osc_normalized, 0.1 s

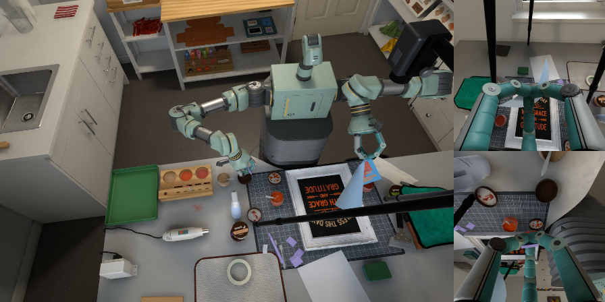R 369 -262 199, -3 34 -94, -91 38 17, 1, tips 0 -8 146, 7 0 146, -9 7 147. L 488 135 468, 78 16 -61, 46 -81 37, 0, tips 0 7 132, 7 0 132, -6 -4 132. Base. Camera 950 -287 1280, -53 -5 -84, 0 100 -7

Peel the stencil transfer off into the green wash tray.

[0.000, 0.000, 0.000, 0.000, 0.000, 0.000, 1.00, 0.000, 0.000, 0.000, 0.000, 0.000, 0.000, 0.000, 0.000, 0.000, -0.058, 0.053, 0.021, -0.013, -0.034, 0.126, 0.95, 0.000, 0.000, 0.000, 0.000, 0.000, 0.000, 0.000, 0.000, 0.000, 0.000, 0.000, 0.000]
